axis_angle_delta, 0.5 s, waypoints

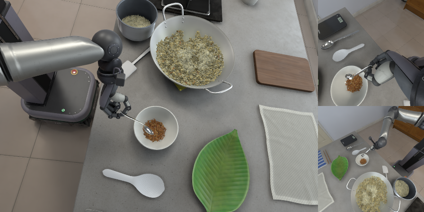R 517 -367 144, 70 -31 -64, -70 -45 -55, 0, tips 14 32 90, 16 42 91, 5 38 53, -8 36 48. Camera 548 -543 682, 11 37 -92, 98 9 15

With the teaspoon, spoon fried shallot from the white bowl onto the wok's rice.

position: 4.1 2.6 -0.8; rotation: -0.57 0.81 -0.14 19.7; thumb: 0.3 1.4 -0.9; index: 0.3 -1.4 -1.0; middle: 0.0 0.0 0.0; ring: 0.0 -0.1 0.1
